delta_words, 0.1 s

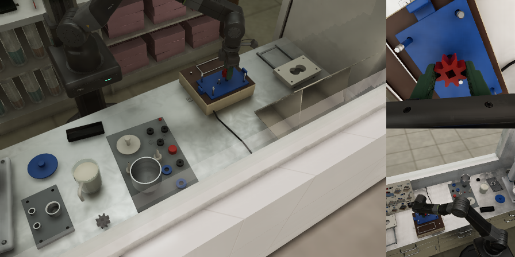R 175 975 1037, 0 100 0, 16 0 -99, 42. Base. Camera 1099, 3 80 60, 100 -3 0

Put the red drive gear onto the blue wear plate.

R down 5 close 10 B500500500
